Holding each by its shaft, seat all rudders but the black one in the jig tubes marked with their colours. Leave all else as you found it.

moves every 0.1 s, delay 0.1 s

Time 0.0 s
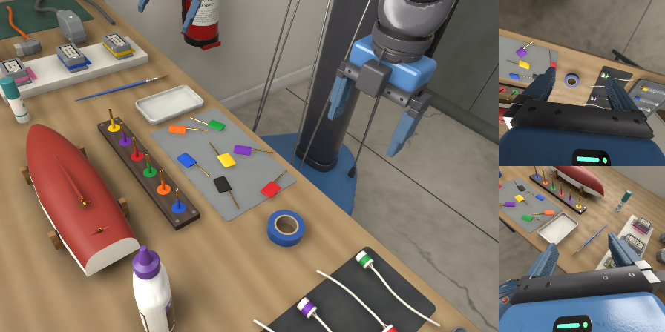C546 R463597457471554421406467512094e543557552 L555587358500600500570500429094e585554428

hold
R499499499500500499500 L498501501501503501500
R496498497500501498500 L494502503502507502500
R491495494500503496500 L487505506503516503500
R486493490500504493500 L479508510505525506500
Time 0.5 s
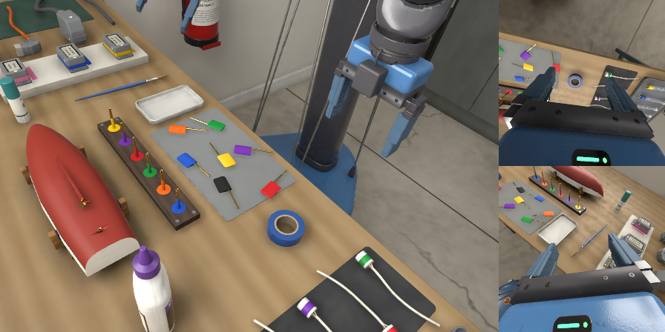C546 R462596456471554421406470513094e542558552 L554588359498600502564503423094e585554428

R481490487500506491500 L471511514506532509500
R477489485501507491500 L464514517507536511460
R476487483501507491500 L460516520507537513460
R475486482501508491500 L458517521506537515460
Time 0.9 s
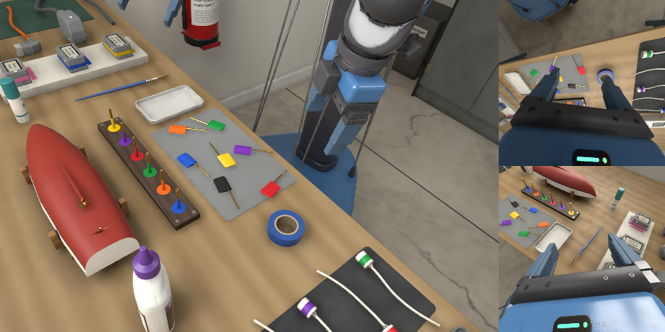C546 R452591450472559424404484523094e531560543 L538595367487598518510519402065e581553427

R475487483501509491500 L457517521505536516460
R476487484500509492500 L458516521505534517462
R479488485500509493500 L459516521505532519500
R483490487500508494500 L460516520504531520500
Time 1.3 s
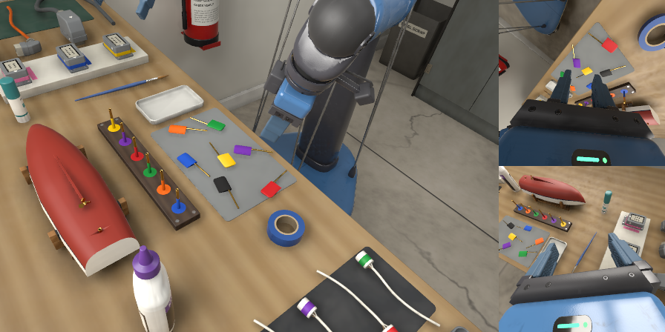C546 R441585442469563428407496536094e520561535 L519602377477591536455522414025e576550424

R488493491500506495500 L463515518503528520500
R492495495 L466514516503526520500
R496497497500501499500 L472512514502521518500
L478509511501515514500
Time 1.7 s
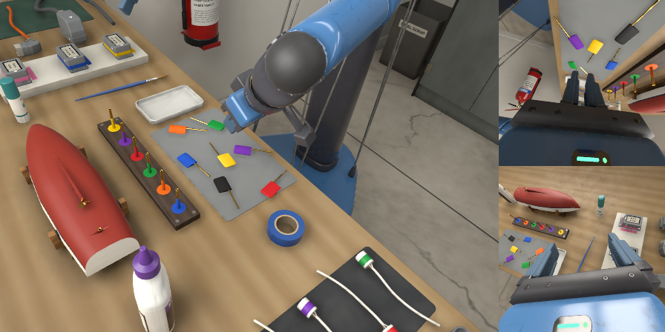C546 R437583440468564430409500541094e516561531 L506608384470581550423510437016e570546420

L484506507500510509500
L490504504500505505500
L495502502500502503500
hold
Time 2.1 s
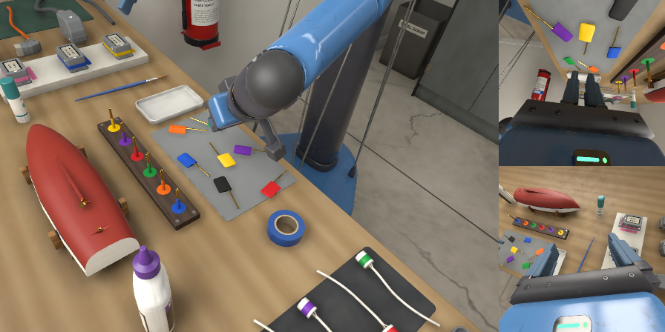C546 R437583439468564430409500542094e516560531 L500611387467577555414500448016e565542416

hold
hold
R500502500 L501503500e500503500
R500509500e500510500 L500510500e500510500
R500517500e500518500 L500517500e500517500
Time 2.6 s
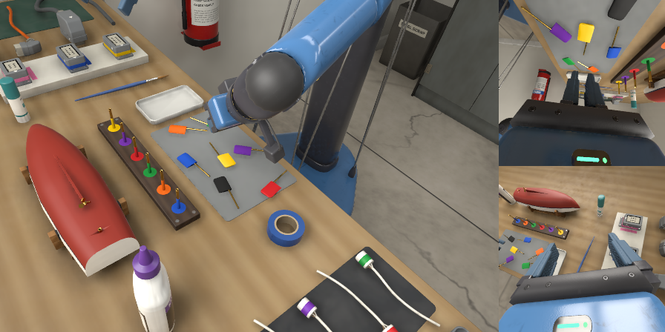C546 R437584439468564430409500542094e516561531 L500612387467577555414500448016e565543416

R500521500e500521500 L500520500e500520500
R500519500e500520500 L500518500e500520500
R500512500e500515500 L500512500e500515500
R500504501
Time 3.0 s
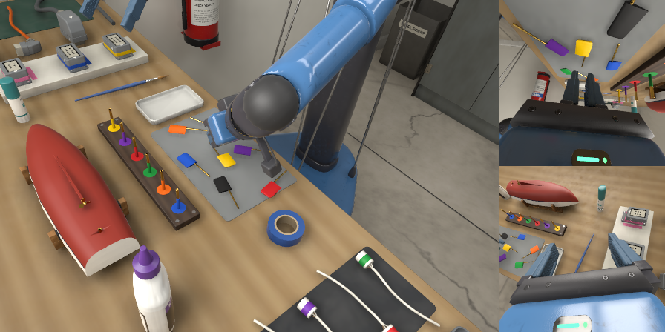C546 R437593439468564430409500542094e516570531 L499621387467577555414500448016e565552416

hold
hold
hold
hold
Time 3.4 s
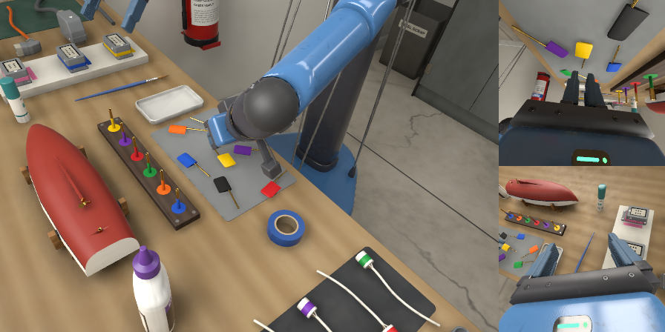C546 R437593440468564430409500542094e516570531 L500621387467577555415500448016e565552416

L499507501
L499513502
L499515502
L499514502
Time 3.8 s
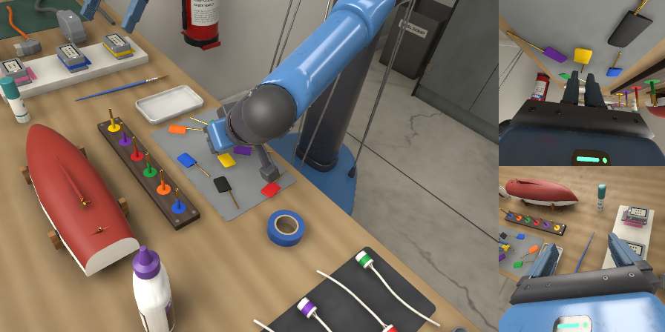C546 R437593440468564430409500542094e516570531 L499624388467577555415500448016e565552415

L500511502
L500507501
hold
hold
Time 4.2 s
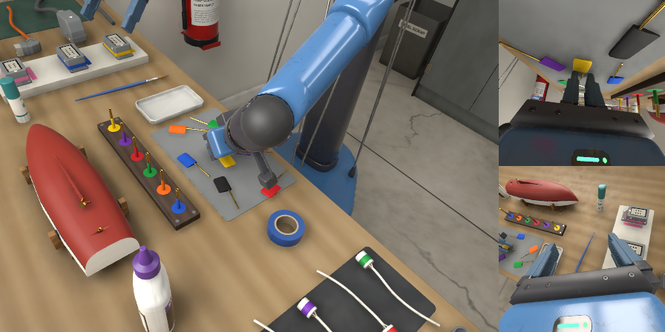C546 R437593440468564430409500542094e516570531 L499628388467577555415500448016e563549413

hold
L500502500500500499484
hold
hold
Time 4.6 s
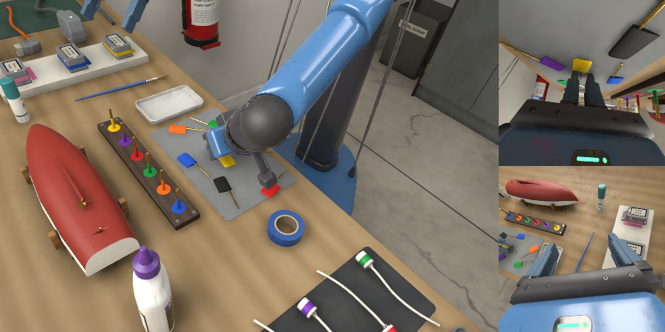C546 R437593440468564430409500542094e516570531 L499628388467577555414500448015e563549413

hold
hold
L501496501
L501489501
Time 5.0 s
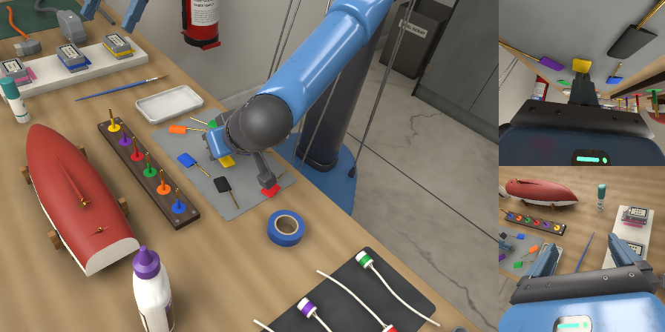C546 R437593440468564430409500542094e516570531 L499628388467577555415500448002e562549413

L500482501
L500480501
L501487501
hold
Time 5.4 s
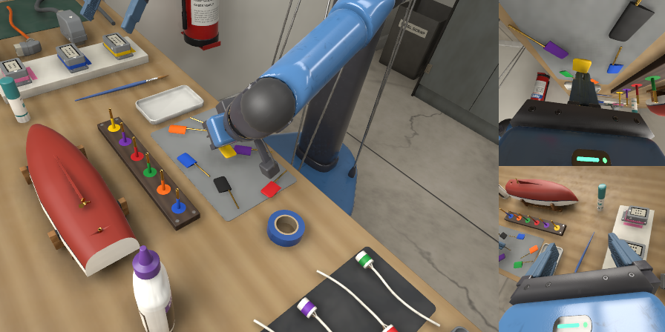C546 R437593440468564430409500542094e516570531 L499621388467577554415500448002e565553417

L500499500
hold
L499500500
L496499501497501501500
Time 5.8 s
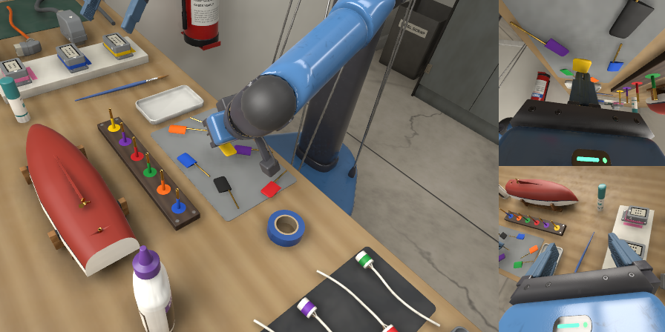C546 R437593440468564430409500542094e516570531 L499621388467577555415500448002e565553417

L492496501492504502500
L485493502484509502500
L476491502477514503500
L468489504472517505500
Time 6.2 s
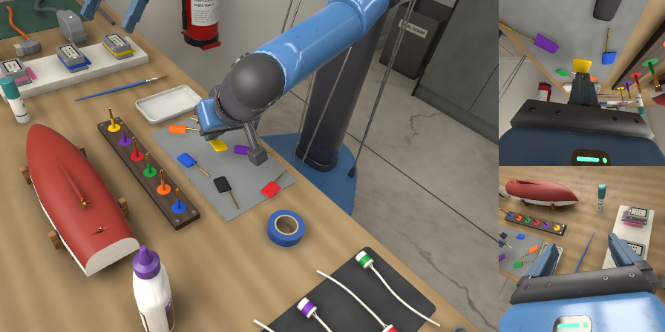C546 R437593439468564430409500542094e516570531 L494619389469585544410489458002e565555421

L463486505469520506500
L460485507468522506500
L459486507468523506500
L460487507467524506500
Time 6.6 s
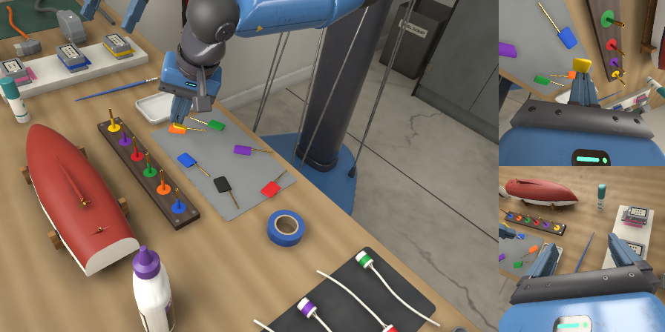C546 R437593440468564430409500542094e516570531 L477613391470595510405470498002e561557431

L460488508467525506500
L461489509467526507500
L462491508467526507500
L467494507467525507500
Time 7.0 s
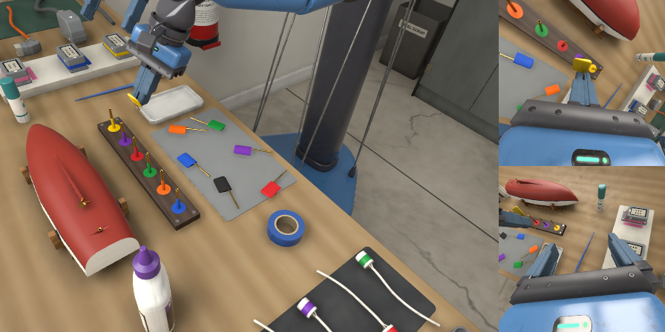C546 R437593440468564430409500542094e516570531 L458607396455586474420475555002e557559442

L474497506469524506500
L482500504475520505500
L488501502481515504500
L494502501489509503500
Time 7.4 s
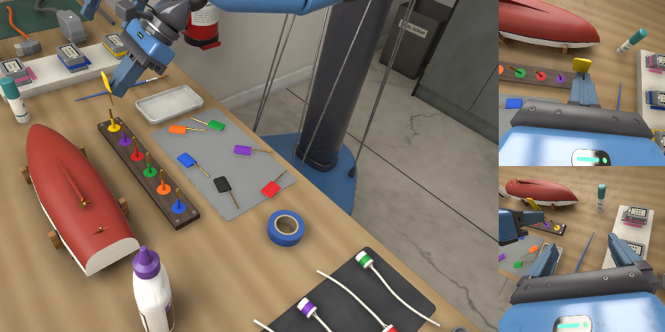C546 R437593440468564430409500542094e516570531 L449606398440570461441494581002e559561446

L498501500494504502500
L500501500498502501500
hold
hold
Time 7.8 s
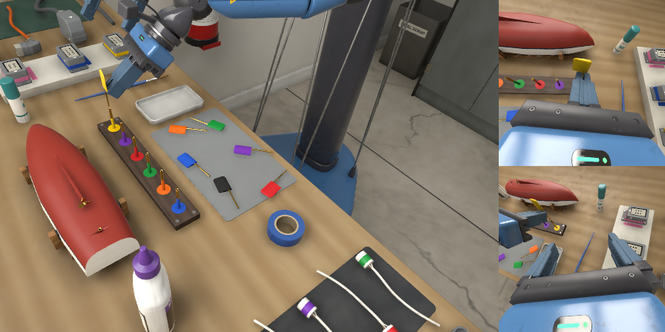C546 R437593440468564430409500542094e516570531 L448607398435565460447500585002e561562447

L500503499
L500505499
L500506500
L500506500
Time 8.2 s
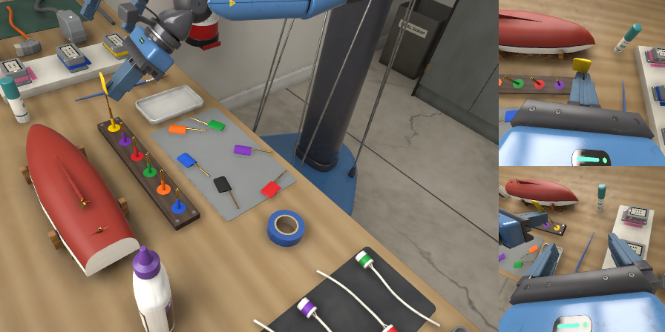C546 R437593440468564430409500542094e516570531 L448608398436565460447499585002e561562447

L500504500
hold
hold
L500505500
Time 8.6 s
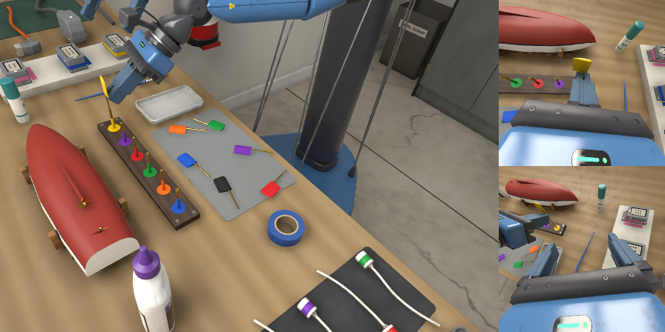C546 R437593440468564430409500542094e516570531 L448610398436565460447499585002e561562447

L500510500
L501513500
L501518500
L499513500
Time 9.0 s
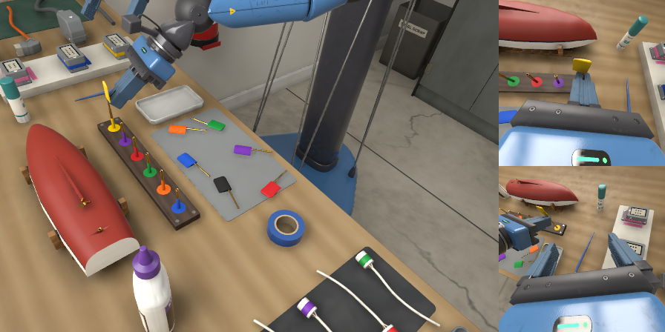C546 R437593440468564430409500542094e516570531 L448615398435565460447499585002e560561447

L499506500500500500514
L500502500
hold
hold
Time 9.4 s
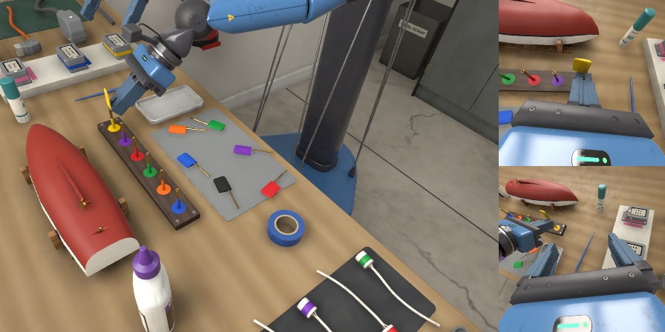C546 R437593440468564430409500542094e516570531 L448617398435565460447499585010e560561447

hold
hold
L500499500
hold
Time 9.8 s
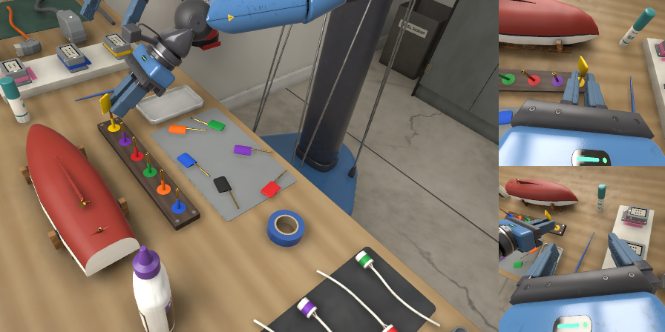C546 R437593440468564430409500542094e516570531 L448617398435565460447499585016e560561447

hold
hold
L503500502
L507500504500499500500
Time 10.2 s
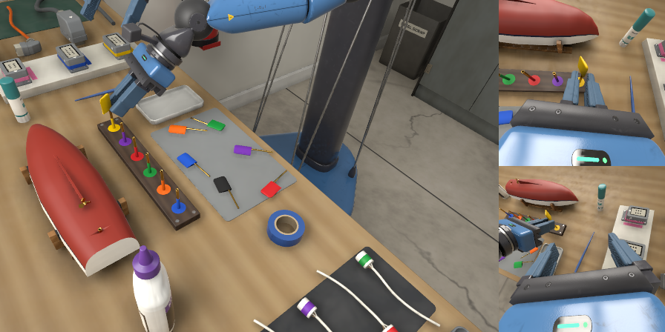C546 R437593440468564430409500542094e516570531 L448616398435565460447499585016e560561447

L513500508503497500500
L517500511507495501500
L519500512512490503500
L519501511518484504500
